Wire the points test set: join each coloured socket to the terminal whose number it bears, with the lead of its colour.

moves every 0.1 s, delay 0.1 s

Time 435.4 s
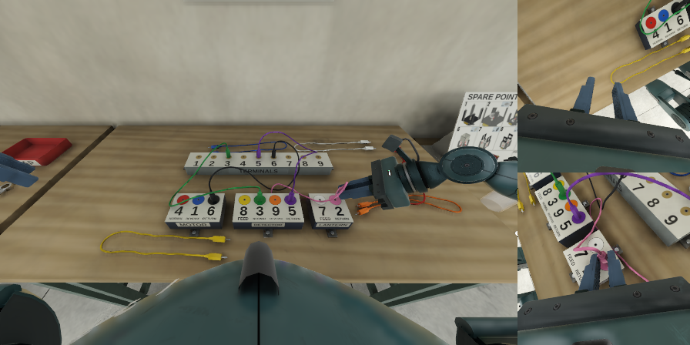C546 R552591318434570525535499594014e634539245 L396558303523594526575500434029e365545227 E500546

R500505499
R500507500
R500509500
R500509500
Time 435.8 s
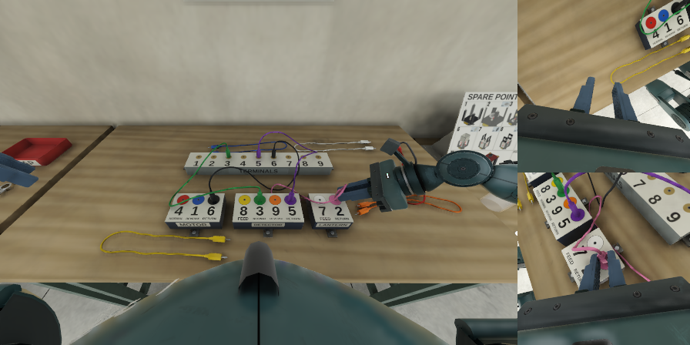C546 R552594318434570525535499594014e634540245 L396558303523594526575500434029e365545227 E500546

R500507500
hold
hold
R500507500
R500511500
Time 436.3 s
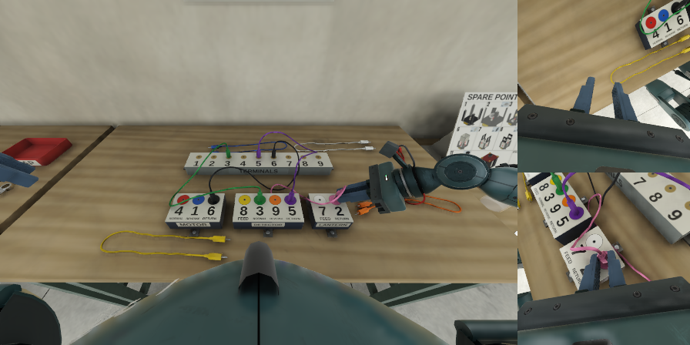C546 R552594318433570526535499594014e634540245 L396558303523594526575500434029e365545227 E500546

R500514500
R500516500
R501515500
hold
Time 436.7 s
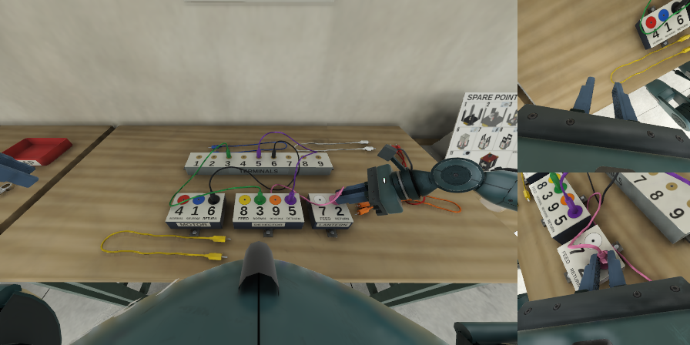C546 R552596318432569526535498594014e634540246 L396558303523594526575500434029e366545227 E500546

R501511499498500498500
hold
hold
R502505499
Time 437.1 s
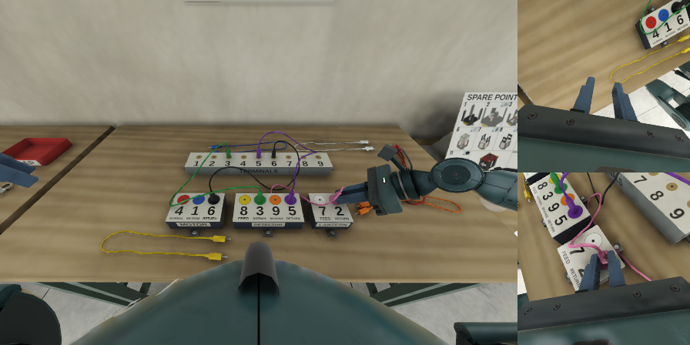C546 R552596318432569526535498594014e634540246 L396558303523594526575500434029e366545227 E500546

R502500499
R501499499
hold
R502498499
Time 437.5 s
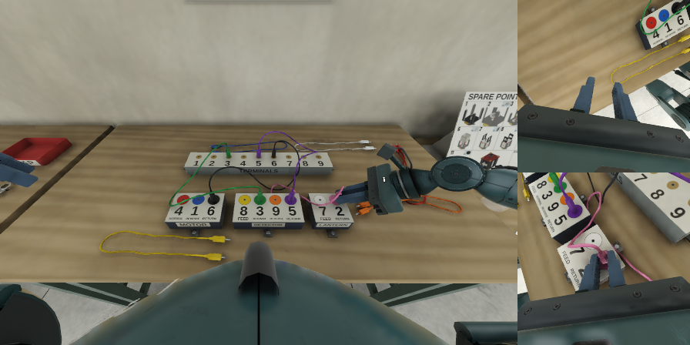C546 R552596318433570525535499594014e634540246 L396558302523594526575500434029e365545227 E500546

hold
R502498499500500500516
hold
hold
R500500500
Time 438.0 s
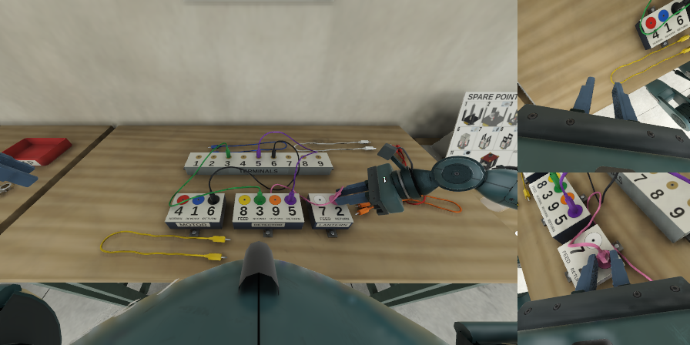C546 R552596317433570525535499594029e634540245 L396558303523594526575500434029e365545227 E500546

R500499500
R505490498
R510480497499500499500
R511476497499499493500
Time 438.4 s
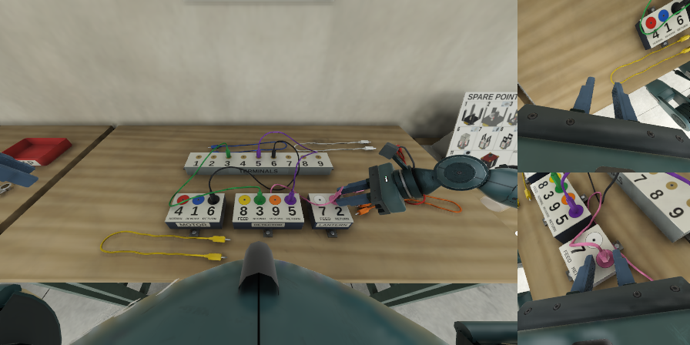C546 R553594317433570525535499594030e634540244 L396558303523594526575500434029e365545227 E500546

R511476497499499486500
R510477498498499482500
R510479500498499481500
R509480501498499481500
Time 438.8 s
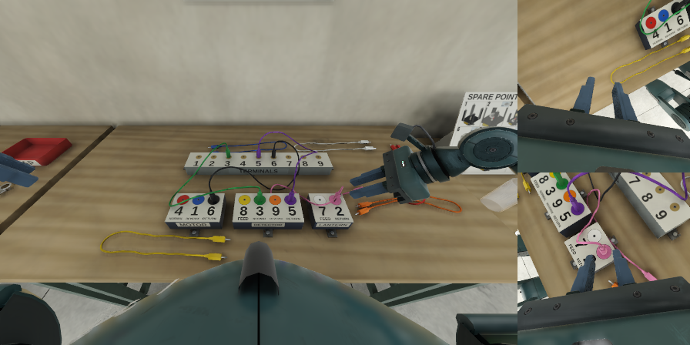C546 R558583316449583523533494594030e634537246 L396558303523594526575500434029e365545227 E500546

R509480502497499480500
R509481504497498480500e492485530
R508481506496498481500
R508482509496498481500
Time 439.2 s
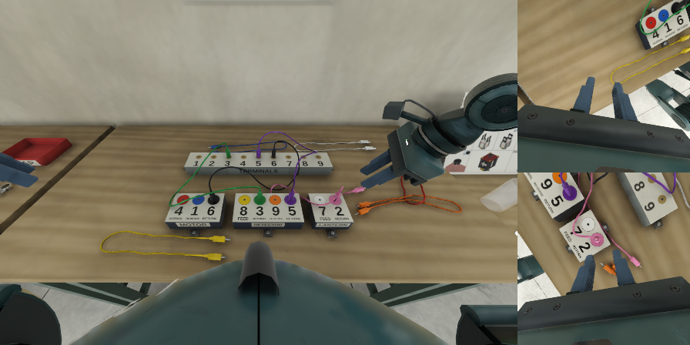C546 R562575317471594520529489595030e632534255 L396558303523594526575500434029e365545227 E500546

R507484512496498481500
R505489516496498481500
R503495519496498481500
R501504520496498481500
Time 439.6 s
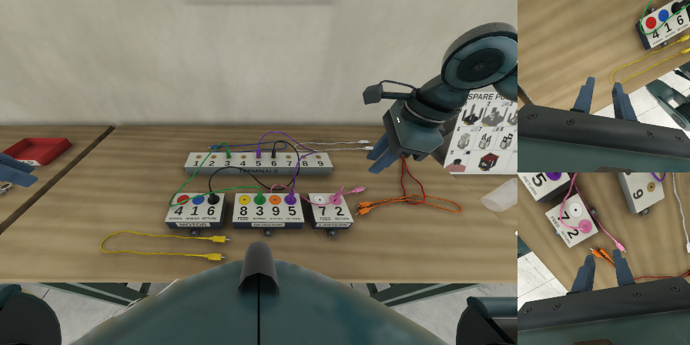C546 R565568323500599513522487597030e623525273 L396558303523594526575500434029e365545227 E500546

R500511518495498481500e474488534
R499516515495498481500
R499517513495498481500
R498520510494498482500e469491528
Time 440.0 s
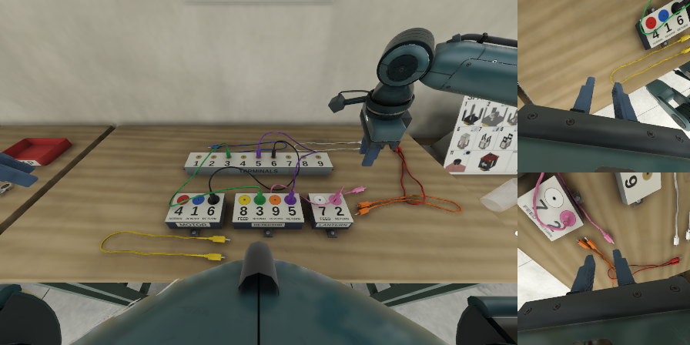C546 R565573331527596507516489598030e611522287 L396558303523594526575500434029e365545227 E500546

R498521508494499482500e466484525
R499521506494499481500e464485524
R499521505494498482500e462490523
R499522504494498482500e461495522
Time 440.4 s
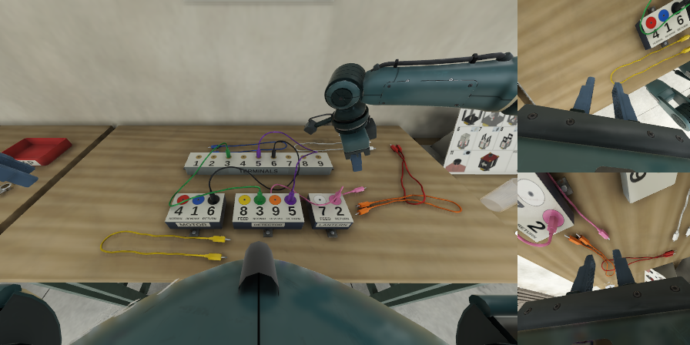C546 R564582334552585499511494599030e596516297 L396558303523594526575500434029e365545227 E500546

R499522503494499483500e463504521
R499521502495500487500
R500520501497500493500
R500512500499500497500
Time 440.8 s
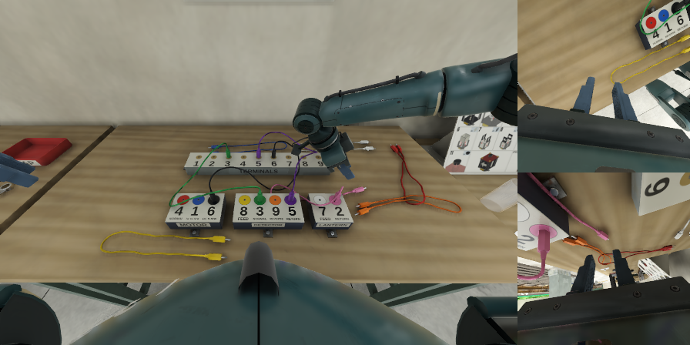C546 R564591335570572494509500600030e585520304 L396558303523594526575500434029e365545227 E500546

hold
R500500500
hold
R502502500500498500500
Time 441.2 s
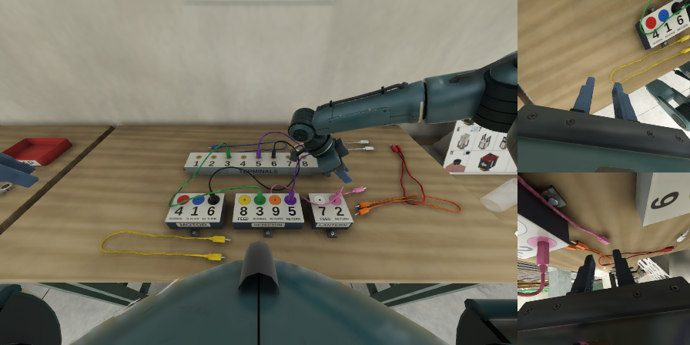C546 R564593335571570493509500600030e584520305 L396558303523594526575500434029e365545227 E500546

R514510499500492500500
R528519498500486500500
R535524497500482501500
R533524497500482501500
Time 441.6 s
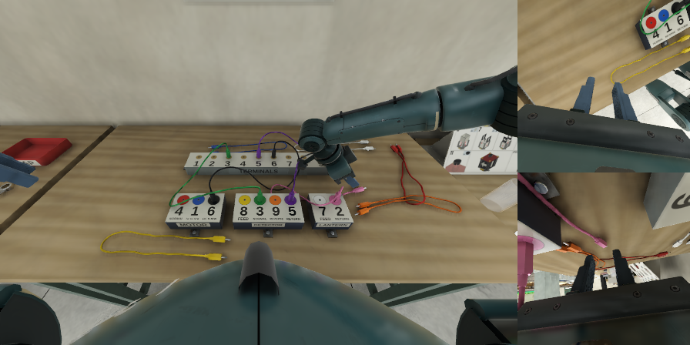C546 R572598334571570503496500600030e589521303 L396558303523594526575500434029e365545227 E500546

R521521498500489500500e517502491
R509517499500496500500
R502512501
R501510500
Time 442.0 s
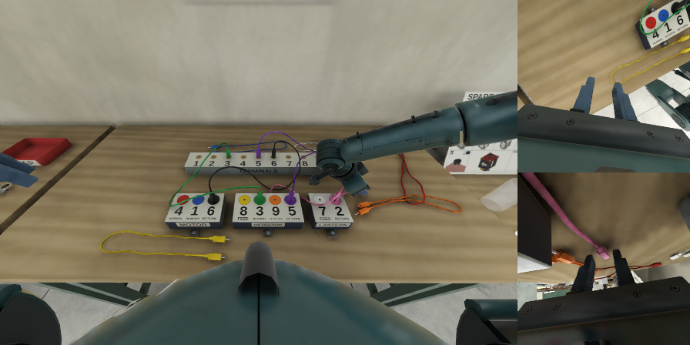C546 R579606334569571513482500598030e597523299 L396558302523594526575500434029e365545227 E500546

R500506500
hold
hold
hold
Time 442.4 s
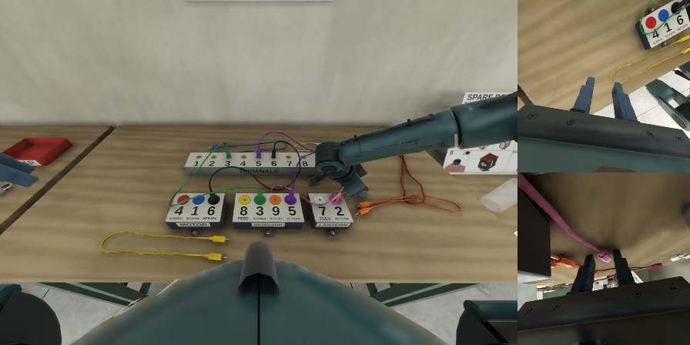C546 R579607334570570513482500598030e596524300 L396558303523594526575500434029e366545227 E500546

R499502500
R498500501
R498501501
hold
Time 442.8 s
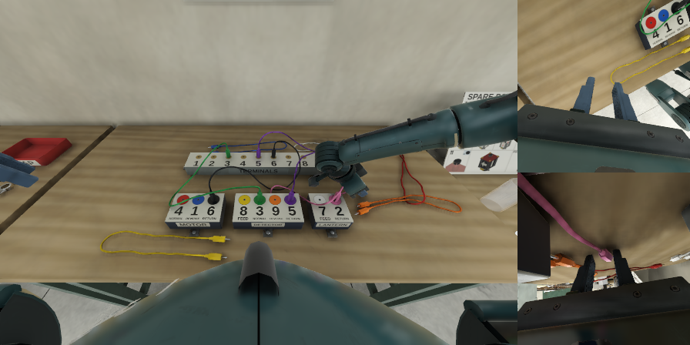C546 R579607334570571513482500598030e596524300 L396558303523594526575500434029e365545227 E500546

R499502500500500501470
hold
hold
hold
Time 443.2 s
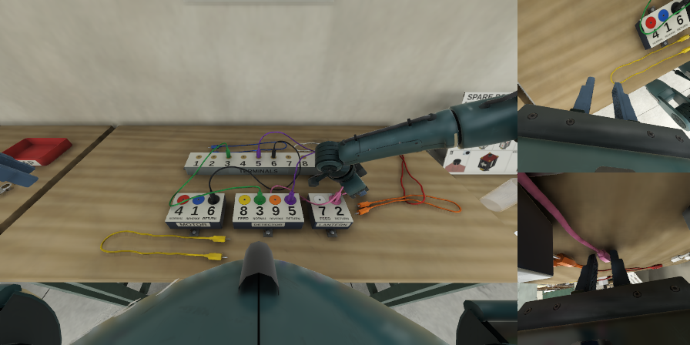C546 R579607334570571512482501598015e596524300 L396558303523594526575500434029e365545227 E500546

hold
hold
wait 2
R500490502
R501476503
